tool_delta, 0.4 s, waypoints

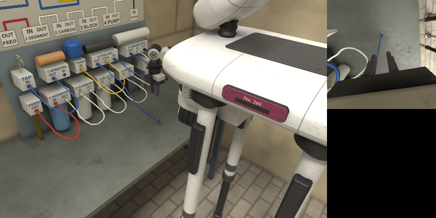R -26 641 1128, 1 100 2, 66 0 -75, 28. Base. Camera 855, 2 55 83, 100 -3 0

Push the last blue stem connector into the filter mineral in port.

R547521597501487558500 B500500500
